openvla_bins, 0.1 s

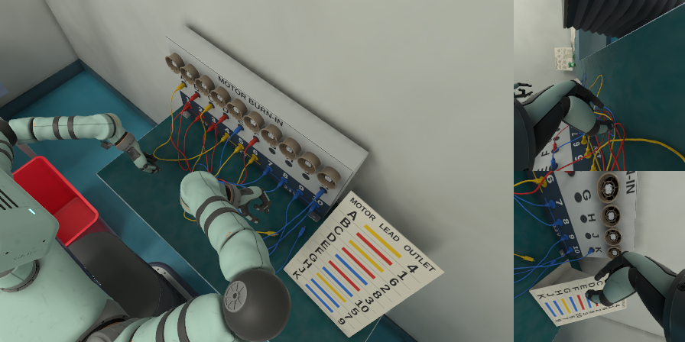R 11 108 810, 39 73 56, 69 -64 35, 12, tips 13 22 104, 13 57 105, 6 36 62. L -342 -22 1116, 49 16 86, -44 -81 40, 16, tips 13 -19 104, 13 -59 105, 6 -37 62. Base. Camera 1075, 4 -45 -89

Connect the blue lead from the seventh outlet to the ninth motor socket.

129 129 128 128 128 128 40 128 128 128 128 128 128 128 128 128 129 129 128 128 128 128 51 128 128 128 128 128 128 128 128 128 129 108 128
